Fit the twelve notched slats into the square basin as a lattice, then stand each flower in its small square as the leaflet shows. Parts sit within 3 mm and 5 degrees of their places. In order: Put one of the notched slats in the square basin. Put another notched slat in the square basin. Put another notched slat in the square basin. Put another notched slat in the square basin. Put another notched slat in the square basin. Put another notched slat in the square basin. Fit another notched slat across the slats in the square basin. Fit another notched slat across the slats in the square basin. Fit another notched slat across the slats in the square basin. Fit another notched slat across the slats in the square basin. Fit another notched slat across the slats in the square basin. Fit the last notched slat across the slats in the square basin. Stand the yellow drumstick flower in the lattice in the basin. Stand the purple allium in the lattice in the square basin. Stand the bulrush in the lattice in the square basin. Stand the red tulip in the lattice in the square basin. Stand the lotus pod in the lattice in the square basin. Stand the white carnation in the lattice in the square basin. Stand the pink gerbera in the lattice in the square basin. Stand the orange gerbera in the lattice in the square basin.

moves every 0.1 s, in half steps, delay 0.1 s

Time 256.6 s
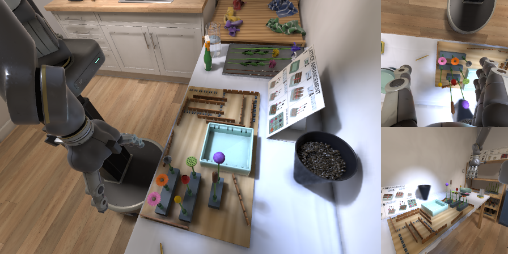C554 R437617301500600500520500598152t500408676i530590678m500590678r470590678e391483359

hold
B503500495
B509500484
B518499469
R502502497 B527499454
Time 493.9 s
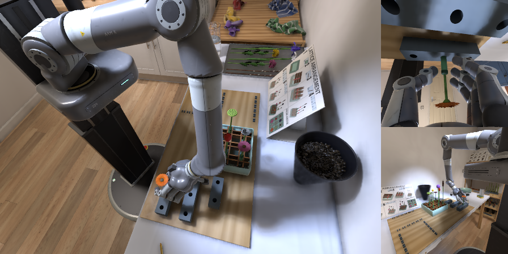C554 R456688314435576500489490401029t500472676i530526678m500525678r470525678e489546353

Rt500505500i500495500m500495500r500495500
Rt500505500i500495500m500495500r500495500
Rt500503500m500495500
Rt500502500i500499500m500499500r500498500
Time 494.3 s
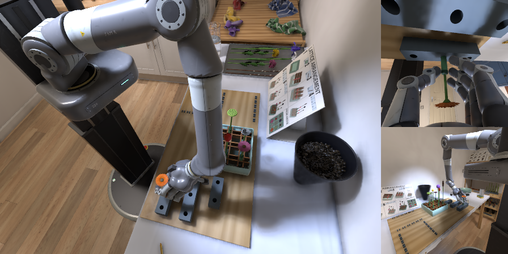C554 R456688314435576500489490401016t500480676i530518678m500519678r470518678e489546353

Rt500505498i500498499m500498499r500497499
Rt500508497i500497499m500497498r500496498
R500492500t500507498r500497499
R500478500m500496498r500498499
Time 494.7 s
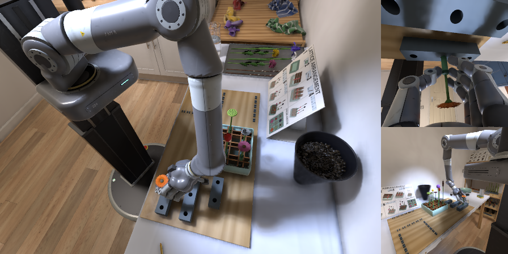C554 R455688314435576500489490401012t500483675i530515677m500519678r470514677e489546353

R500462500t500503499m500494499
R500450500i500499500r500499500
R499450502t500502499
R499460502m500495498
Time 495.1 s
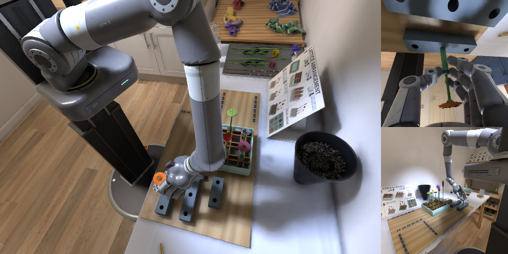C554 R456679314435576500489490401012t500484675i530513677m500519679r470513677e487539354

R500476500
R501490498t500501500m500496499r500501501
R500496500i500501501
R500498500m500496499
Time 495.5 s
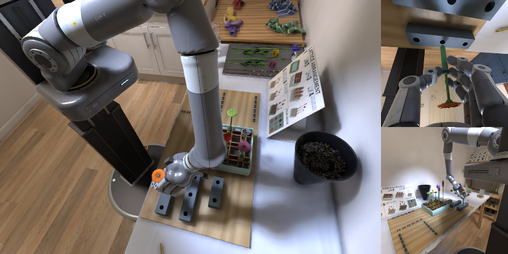C554 R455675314435576500489490401012t500483675i530513677m500519678r470513677e485534356

hold
Rt500501500m500497499
hold
R506496501500498500500
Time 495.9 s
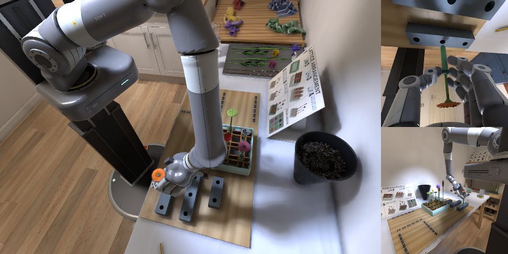C554 R456675314435576500489490401013t500483676i530514678m500519678r470513678e485534356

R518486501500494500500t500501500i500501500m500498499r500501500
R537472504500488500500
R555460505498482499500t500501500
R570450507497476501500
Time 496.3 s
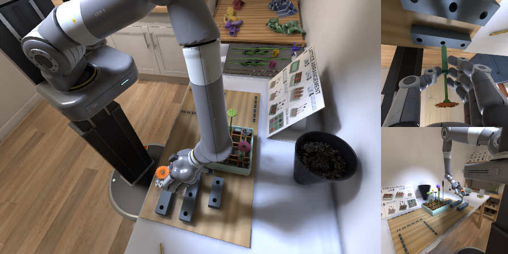C554 R461670314435576495495490401013t500482676i530515678m500519678r470514678e485531359

R579442508499472502500
R584440508499472502500
R585438509499472502500
R585440509499470502500
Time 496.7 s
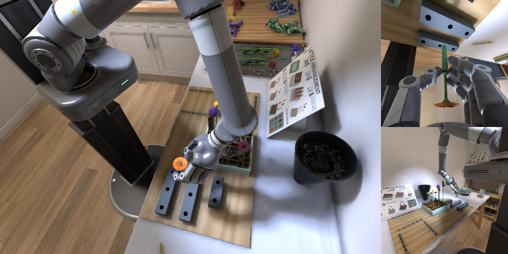C554 R479657316438576481516489402013t500482676i530515678m500519678r470514678e483525369

R588442513500470500500
R589448518500470500500
R591454524497468501500
R592462529497468501500
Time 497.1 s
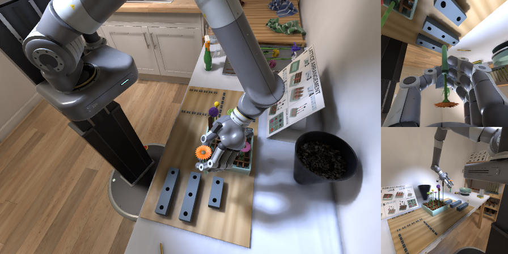C554 R499645319444576467538489408013t500482676i530515678m500519678r470514678e481520377

R592468537499470502500
R591478543499472502500
R591488550497474501500m500499500
R588494555498478499500
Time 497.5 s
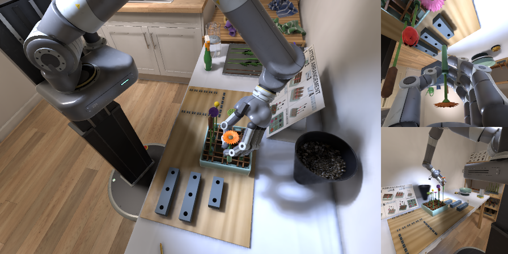C554 R520638327452575455558488419013t500482676i530515678m500519678r470514678e481523384

R585502560500478500500
R582510561500478500500
R579518566498480499500
R577520570498480499500
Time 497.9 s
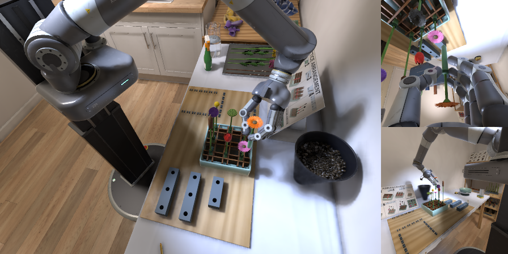C554 R539639341460575447570488430014t500482676i530515678m500519679r470514678e485532391

R574522570500480500500
R574524568498480499500
R571528568499480497500
R550538572501478498500
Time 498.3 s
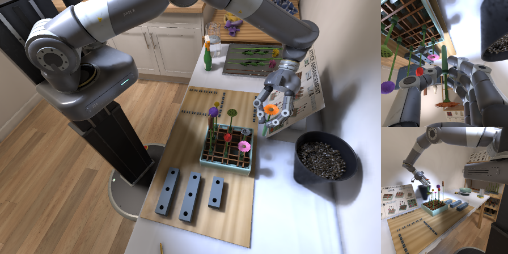C554 R556644356469574441580487441014t500482676i530515678m500519679r470514678e488548396

R515552572500478500500
R475562562498482499500
R441562544499486497500
R426556530501488498500
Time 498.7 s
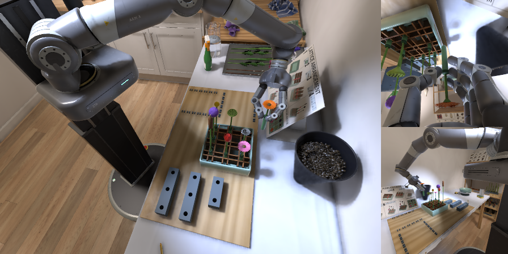C554 R557656371477574437587487453014t500482676i530515678m500519679r470514678e488557404

R427550524503492499500
R446544516500494500500
R472534509
R489522503
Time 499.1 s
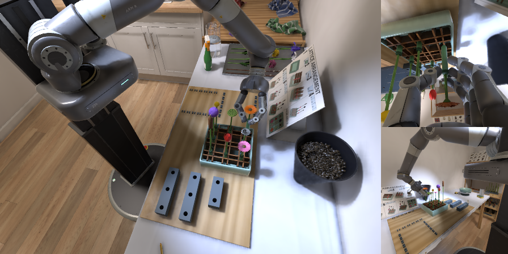C554 R543668375482574435590486459014t500482676i530515678m500519679r470514678e483550413

R498510499
hold
R500500500
hold
hold
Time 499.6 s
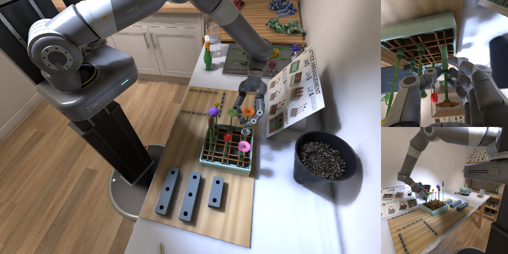C554 R543669375481574435590486459014t500482676i530515678m500519679r470514678e483551413

R500500500502500501500
R500502500503498502500
R498504499505498503500
R498504499505498503500
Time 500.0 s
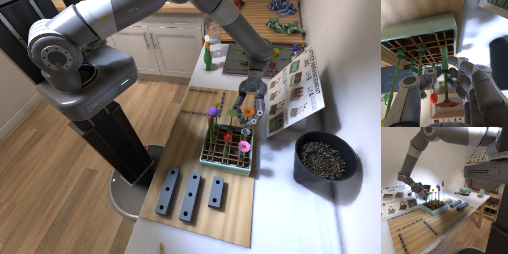C554 R543670375481575436591488459014t500482676i530515678m500519679r470514678e483551413

R498504499505498503500
R498506499
R498512499502500501500
R500520500502500501500
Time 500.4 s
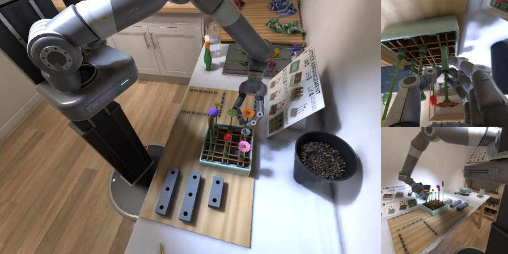C554 R542671375480576438591491460014t500482676i530515678m500519679r470514678e484551411

R500526500
R500530500
R498538499
R500540500
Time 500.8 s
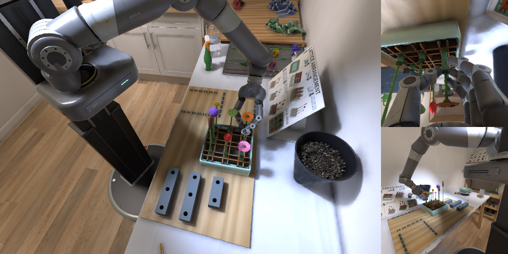C554 R542677375480577439591492460014t500482676i530515678m500519679r470514678e485555410

R498534499
R500520500
R500510500
hold
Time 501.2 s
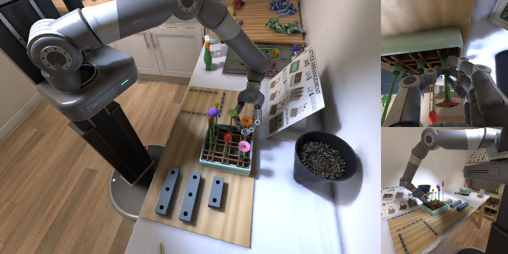C554 R542684375480577439591492460014t500482676i530515678m500519679r470514678e486561410

hold
hold
Rt500501500m500499500
Rt500499500m500499500
Rt500498500i500502500m500502500r500502500
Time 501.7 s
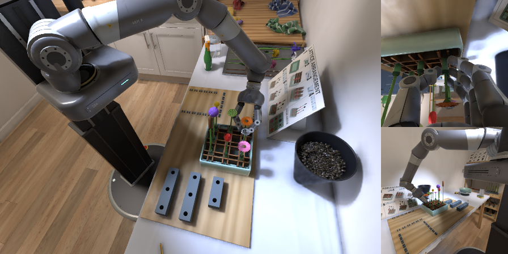C554 R542684375480577439591492460014t500482676i530515678m500519679r470514678e486562410

Rt500497500i500503500m500503500r500503500
Rt500496500i500505500m500505500r500505500
Rt500491500i500509500m500508500r500509500
Ri500509500m500505499r500509500
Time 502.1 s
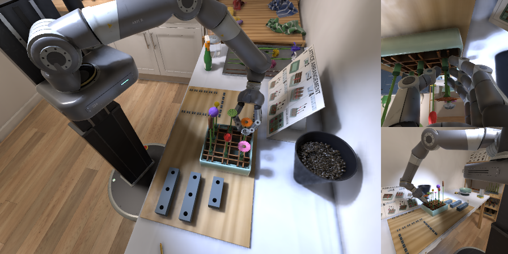C554 R542684375480577439591492460019t500480676i530518678m500522679r470517678e486562410

hold
Ri500503500
hold
R502500504t500499499
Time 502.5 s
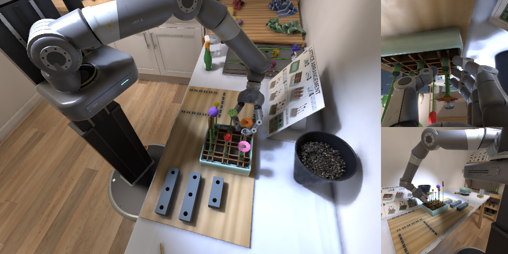C554 R542684375480577439591492460031t500472676i530526678m500527678r470526678e486562410

R508500514m500499500
R513500524
R516500531
R519500535
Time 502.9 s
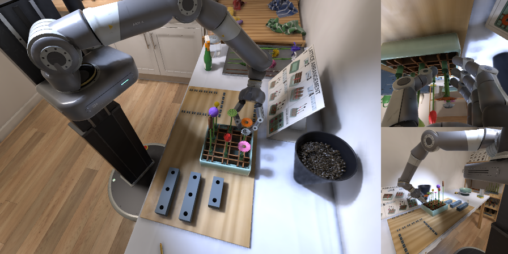C554 R545684379480577439591492460031t500471676i530526678m500526678r470526678e486564411

R519500535
R524498542
R533494555
R533488557
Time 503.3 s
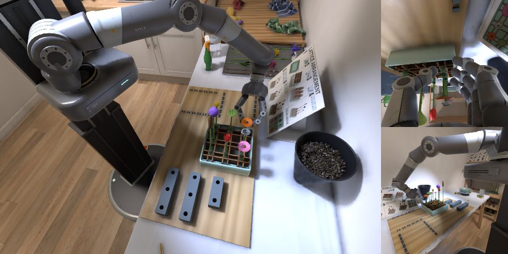C554 R550684388480577439591492460031t500471676i530526678m500526678r470526678e485571412

R528484550
R525482540
R516488528
R507494516
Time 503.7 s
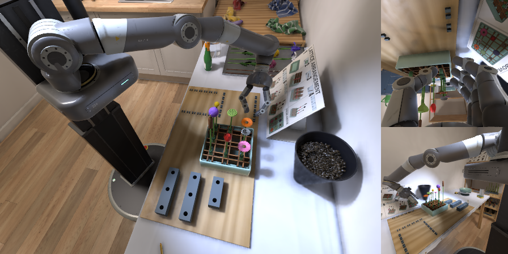C554 R556680399480577439591492460031t500471676i530526678m500526678r470526678e484586411

hold
R500498500
hold
hold
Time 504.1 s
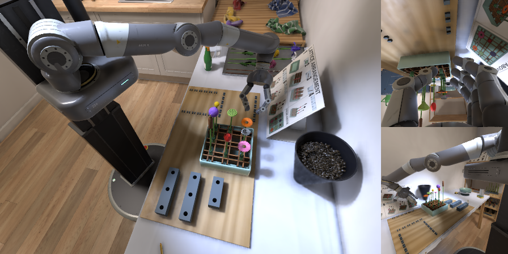C554 R557680400480577439591492460031t500471676i530526678m500526678r470526678e483592410

R499488502t500496500i500505500m500505500r500505500
R495476504t500487500i500513500m500513500r500514500
R489458510t500479500i500520500m500521500r500521500
R485444514t500479500i500520500m500521500r500520500
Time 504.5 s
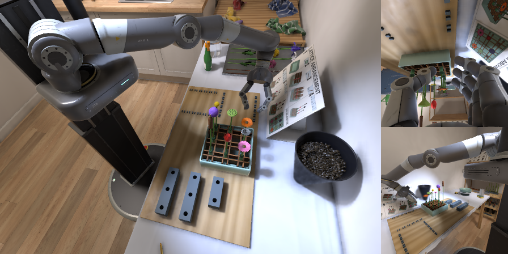C554 R555675401480577439591492460051t500462676i530536678m500536678r470537678e484581414

R483428518i500514500m500514500r500514500
R481422519
R484426516
R486440512
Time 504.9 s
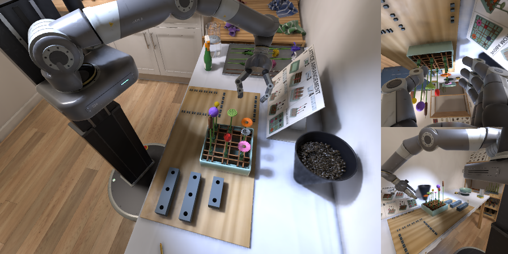C554 R552661405481577439591491460078t500448676i530550678m500550678r470550678e482565419

R490458508
R494474506
R496488502
R497496501
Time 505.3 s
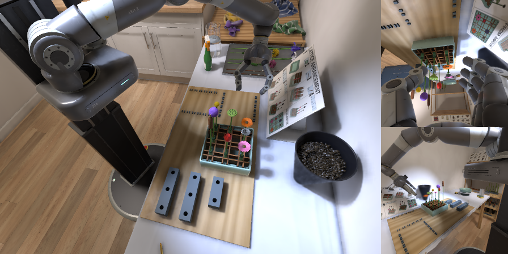C554 R550652407480577439591491460079t500448676i530550678m500550678r470550678e480555421

hold
hold
hold
hold
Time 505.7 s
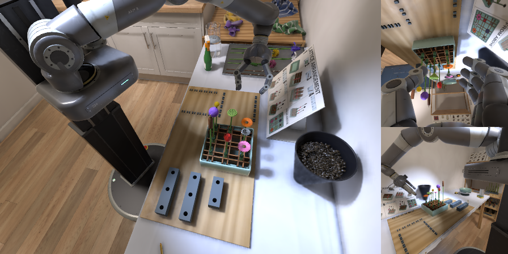C554 R550652407480577439591492460079t500448676i530550678m500550678r470550678e480555421

hold
hold
hold
hold
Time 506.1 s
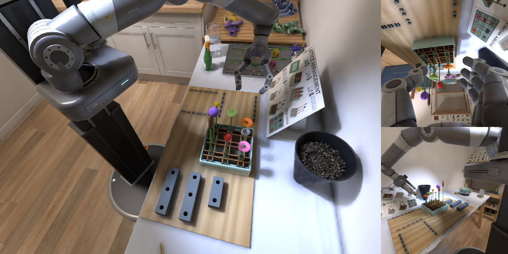C554 R550652407480577439591492460079t500448676i530550678m500550678r470550678e480555421

done
